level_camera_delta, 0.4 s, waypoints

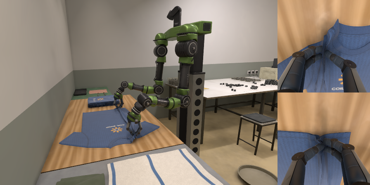R -214 499 1531, 0 100 0, 90 0 44, 0, tips 0 -7 142, 12 7 144, -12 7 144. L -40 498 964, 0 100 0, -99 0 -14, 1, tips 0 9 143, 12 -9 144, -12 -9 144. Base. Camera 1308, -1 22 97, 100 2 0

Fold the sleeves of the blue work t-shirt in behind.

R473463492498500504500t500521487i500484492m500483491 L474464491499500504499t500476486i500519491m500518491 B500500500
